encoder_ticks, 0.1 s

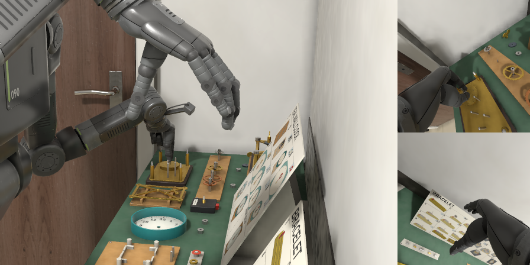R joints 77 69 -37 109 -104 100 -149, 429 -372 434, 0 0 -100, 100 0 0, 96, tips 15 -12 123, 21 106 124, 4 106 125, -13 107 122, -28 104 102. L joints -10 13 38 114 -14 -87 57, 250 576 52, 10 7 -99, 2 -100 -7, 0, tips 15 -38 124, 16 -58 126, 7 -45 63, -10 -43 56, -22 -42 51. Torso joints 386. Base. Camera 540 -1077 621, -12 95 -28, 99 13 2
2923,2832,1626,3289,868,3181,356,96,15,-12,123,21,106,124,4,106,125,-13,107,122,-28,104,102,1939,2201,2483,3345,1886,1062,2696,0,15,-38,124,16,-58,126,7,-45,63,-10,-43,56,-22,-42,51,386,0,0,2048

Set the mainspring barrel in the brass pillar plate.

2922,2832,1626,3289,868,3181,356,96,15,-12,123,21,106,124,4,106,125,-13,107,122,-28,104,102,1942,2205,2485,3357,1889,1046,2690,0,15,-37,124,16,-60,125,7,-45,63,-10,-43,57,-22,-42,51,386,0,0,2048
